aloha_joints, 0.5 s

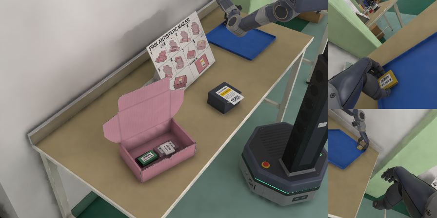R joints 73 34 -68 119 54 -78 -14, 448 -189 173, 17 12 -98, 80 56 21, 72, tips 15 3 124, 21 91 126, 4 90 125, -12 90 122, -28 91 109. L joints 31 54 -50 44 69 -62 -56, 641 221 19, 2 -1 -100, -65 76 -2, 37, tips 15 -12 124, 21 -64 125, 4 -63 125, -13 -62 122, -28 -60 109. Torso joints 596. Base. Camera -1268 1103 1241, 70 -17 -69, -23 -97 1
[0.536, 0.936, -0.880, 0.776, 1.210, -1.076, -0.979, 0.39, 0.015, -0.012, 0.124, 0.021, -0.064, 0.125, 0.004, -0.063, 0.125, -0.013, -0.062, 0.122, -0.028, -0.060, 0.109, 1.280, 0.597, -1.192, 2.083, 0.935, -1.368, -0.249, 0.75, 0.015, 0.003, 0.124, 0.021, 0.091, 0.126, 0.004, 0.090, 0.125, -0.012, 0.090, 0.122, -0.028, 0.091, 0.109, 0.596, 0.000, 0.000, 0.000]

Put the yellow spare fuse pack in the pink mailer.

[0.795, 0.853, -0.947, 1.347, 1.100, -1.252, -0.610, 0.23, 0.016, -0.033, 0.121, 0.021, -0.054, 0.122, 0.004, -0.059, 0.124, -0.012, -0.060, 0.121, -0.028, -0.060, 0.109, 1.283, 0.595, -1.193, 2.086, 0.934, -1.369, -0.250, 0.75, 0.015, 0.003, 0.124, 0.021, 0.091, 0.126, 0.004, 0.090, 0.125, -0.012, 0.090, 0.122, -0.028, 0.092, 0.109, 0.596, 0.000, 0.000, 0.000]
